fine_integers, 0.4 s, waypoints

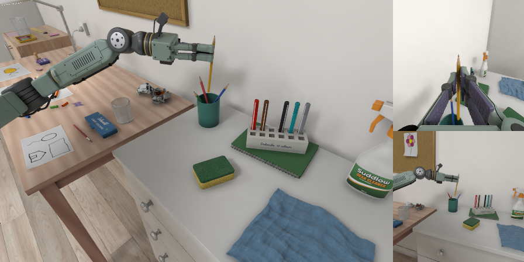R 610 -562 257, -13 -98 -12, -99 13 -4, 7. Camera -19 -568 461, 79 7 -61, 4 -100 -5
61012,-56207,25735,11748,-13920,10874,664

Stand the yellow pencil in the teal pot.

63884,-55034,23925,11720,-13951,10878,462
